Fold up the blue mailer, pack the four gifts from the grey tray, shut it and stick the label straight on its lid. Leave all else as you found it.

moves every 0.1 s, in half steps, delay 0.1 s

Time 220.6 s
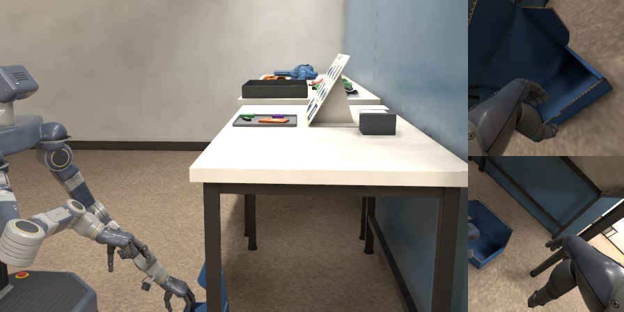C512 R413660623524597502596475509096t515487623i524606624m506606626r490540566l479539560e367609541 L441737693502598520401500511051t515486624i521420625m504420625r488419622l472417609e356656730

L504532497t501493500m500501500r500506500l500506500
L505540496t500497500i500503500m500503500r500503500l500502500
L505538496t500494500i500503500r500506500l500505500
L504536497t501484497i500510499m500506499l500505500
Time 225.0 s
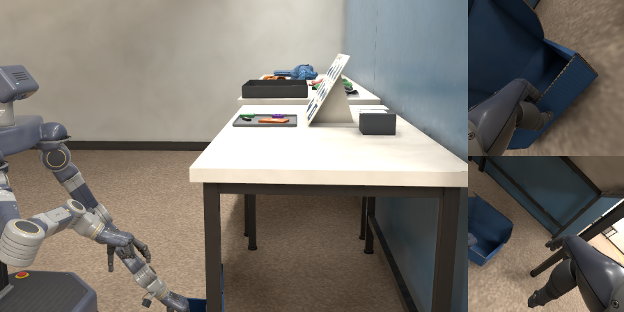C512 R413660623524597502597475509096t515487623i524606624m506606626r490540566l479539560e367609541 L440751692502598520401500511000t516460624i521448626m504449624r488451622l472450609e360657723

L481464501
L474460502
L466458505i498526487r501506497e449508521
L461456505
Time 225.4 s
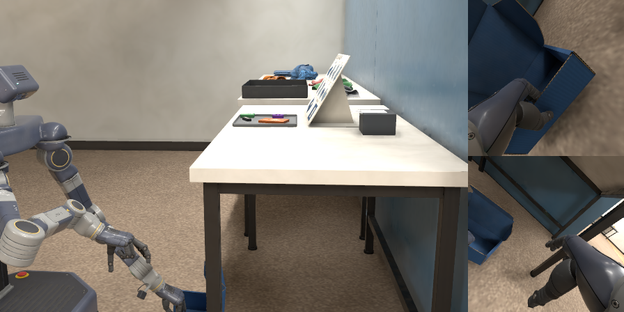C512 R413660623524597503596475509096t515487623i524606624m506606626r490540566l479539560e367609541 L435743693502598520401500511000t516460624i521447626m504449624r488452621l473451609e350658728

L462456503
L477472501
hold
hold
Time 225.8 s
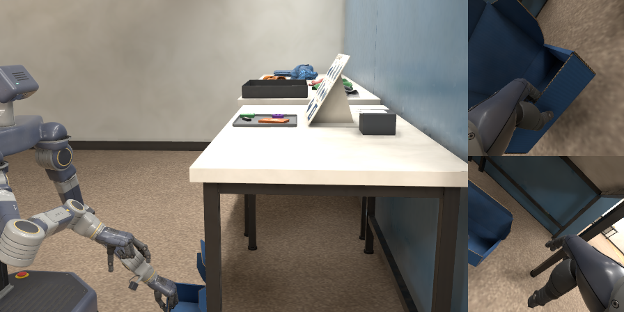C512 R413660623524597502596475509096t515487623i524606624m506606626r490540566l479539560e367609541 L430737693502598520401500511000t516460624i521447626m504449624r488452622l473451609e343659730

Lt503465481l500500501
hold
hold
L499498502501500498500
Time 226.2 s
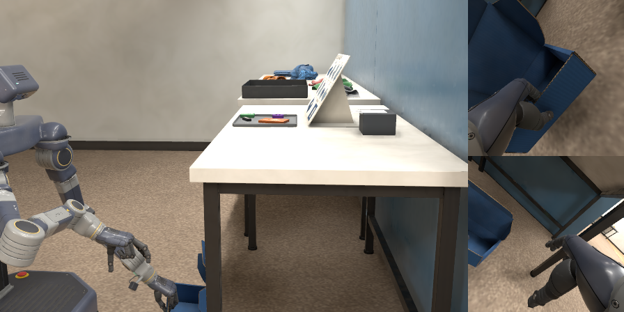C512 R413660623524597502597475509096t515487623i524606624m506606626r490540566l479539560e367609541 L430737693502598520401500511000t516460624i521447626m504449624r488452622l472451610e343659730

hold
hold
hold
L500500500
hold
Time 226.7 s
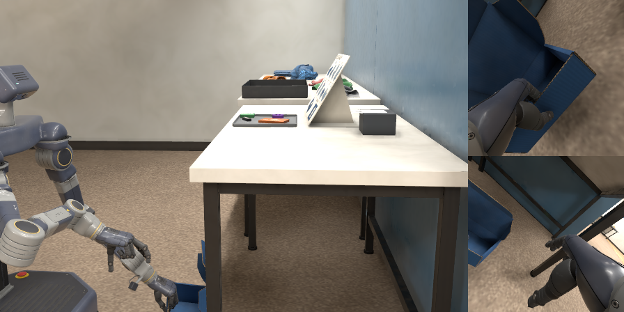C512 R413660623524597502596475509096t515487623i524606624m506606626r490540566l479539560e367609541 L430737693502598521401500511000t516460624i521447626m504449624r488452622l472451610e343659730

hold
Lt502465481i497526486l500501499
hold
hold
hold
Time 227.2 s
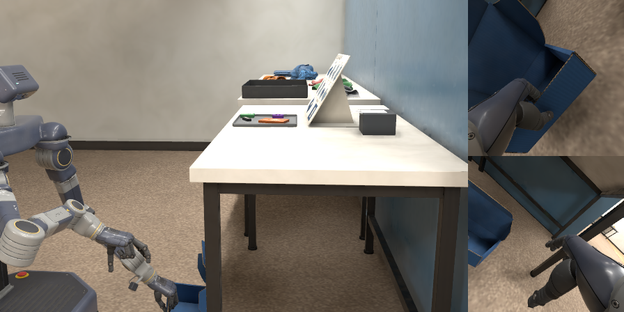C512 R413660623524597502596475509096t515487623i524606624m506606626r490540566l479539560e367609541 L430737693502598521401500511000t516460624i522448626m504449624r488452622l472451609e343659730

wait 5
Lt501465481i497526486l502501500
hold
hold
hold
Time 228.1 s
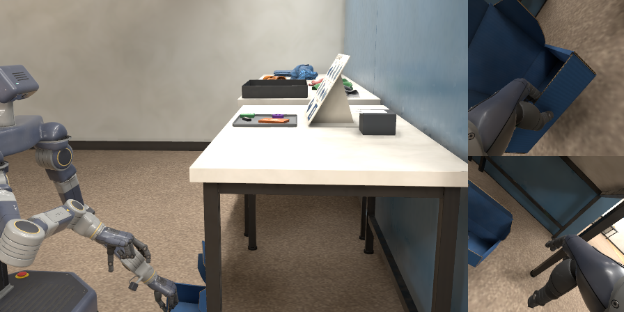C512 R413660623524597502596475509096t515487623i524606624m506606626r490540566l479539560e367609541 L430737693502598521401500511000t515460624i521447626m504449624r488452622l473451609e343659730

hold
hold
hold
hold
hold
Lt501466481m500505497l500501499
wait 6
L495470504498504495500
L491442509497508492500
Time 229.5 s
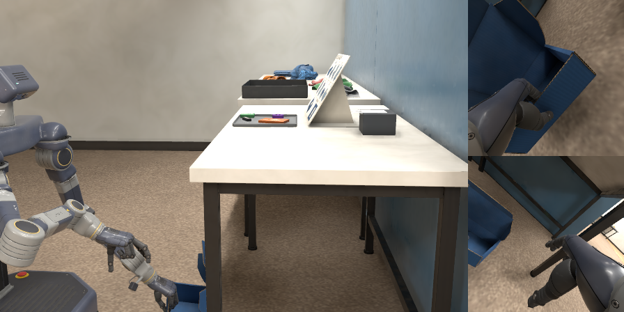C512 R413660623524597502597476509096t515487623i524606624m506606626r490540566l479539560e367609541 L429735694504598520401501512000t515460624i521448626m504449624r488452622l472451609e341659731

L490432511497510489500
L488434510497510492500
L489428508497510492500
L490422506497508492500e498468551
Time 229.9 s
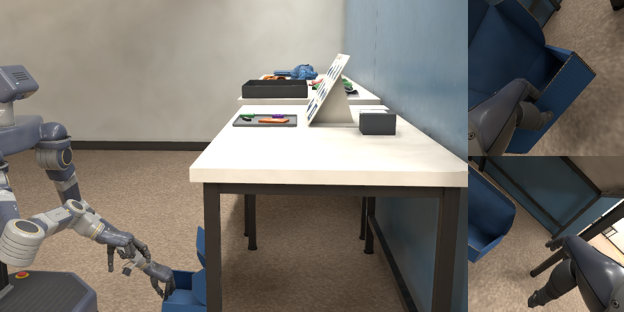C512 R413660623524597502596475509096t515487623i524606624m506606626r490540566l479539560e367609541 L427720696512598517402508520000t515460624i521447626m504449624r488452622l472451609e337654741

L493416505498508495500e503468547
L494410503500506496500e502472539
L494408503501506494500e503474533
L494408503501506494500e504474531
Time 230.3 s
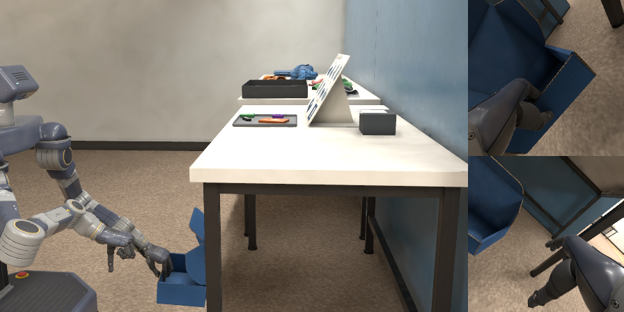C512 R413660623524597502597475509096t515487623i524606624m506606626r490540566l479539560e367609541 L426701696517597516404512524000t515460624i521447626m504449624r488452622l472451609e337648750

L494408503500506496500t500466482i497527486r501507496
L496408503498506495500
L496408503499506493500
L495408502501506494500
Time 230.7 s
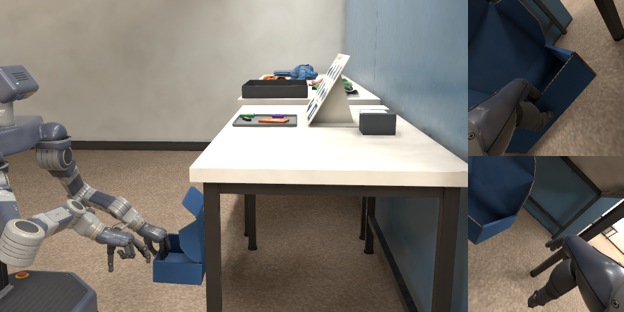C512 R413660624524597502596475509096t515487623i524606624m506606626r490540566l479539560e367609541 L425681697521597515406516529000t515460624i522448626m504449624r487452621l472451609e338642756

L495410502500506496500
L495414502500506496500
L496424503
L499432502
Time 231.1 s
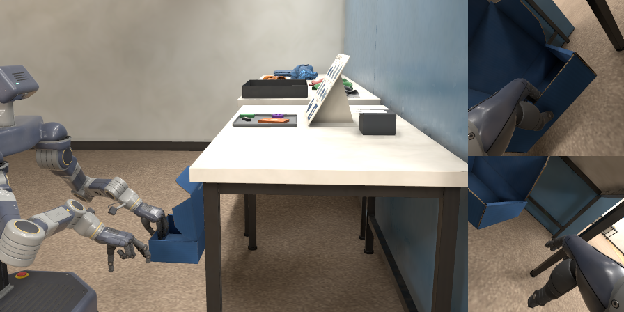C512 R413660624524597502596475509096t515487623i524606624m506606626r490540566l479539560e367609541 L424663698524596514407519532000t515460624i522448626m504449624r487452621l472451609e342637761

L500436500e536476510
L500442500e536476510
L498464499i497527485m501505498r502508496l499500500e522486505
L498486499e508496502
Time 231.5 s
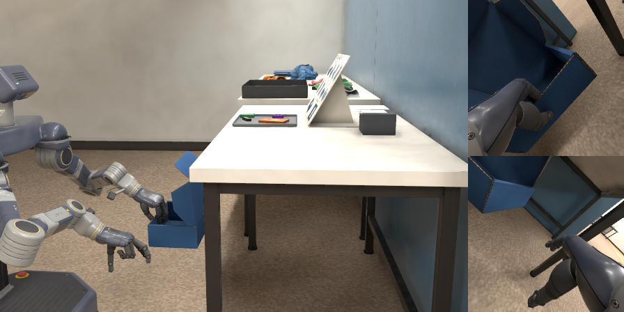C512 R413660624524597502597476509096t515487623i524606624m506606626r490540566l479539560e367609541 L424652698524596514407518532000t515460624i521448626m504449624r487452621l472451609e348632762

hold
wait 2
Lt500465481r503508496l501501500
hold
hold
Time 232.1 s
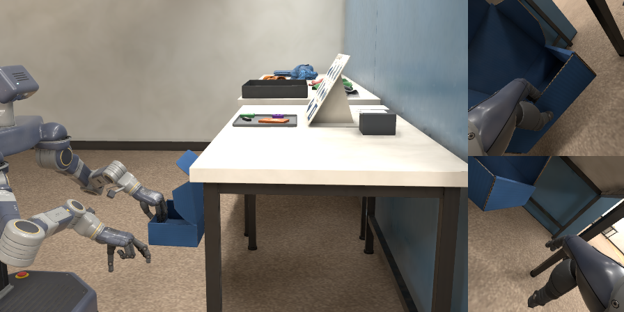C512 R413660624524597502596475509096t515487623i524606624m506606626r490540566l479539560e367609541 L424652698524596515407518532000t515460624i521448626m505449624r487452622l471451609e349632762

Lr501507496
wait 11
Lt499466481i498528485r502508496l502500500
hold
hold
hold
